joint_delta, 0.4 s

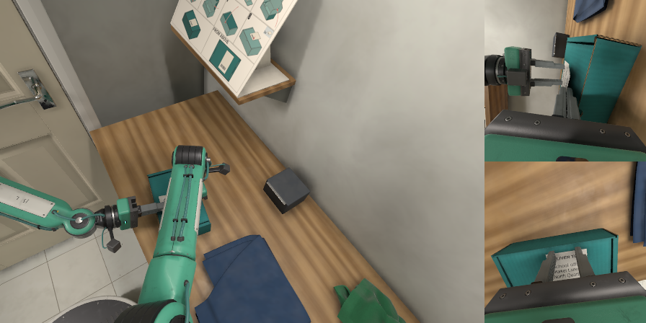R joints 49 -15 -61 45 33 -84 67, 611 147 84, 4 -1 -100, -27 -96 0, 36. L joints 3 40 -55 102 -71 -36 15, 510 177 88, 94 -26 -22, -20 8 -98, 0. Torso joints 831. Base. Camera 427 -171 803, 45 39 -81, 77 -62 13

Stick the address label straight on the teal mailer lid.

R499499499494499504499501 L499505501506497502499513 B500500500
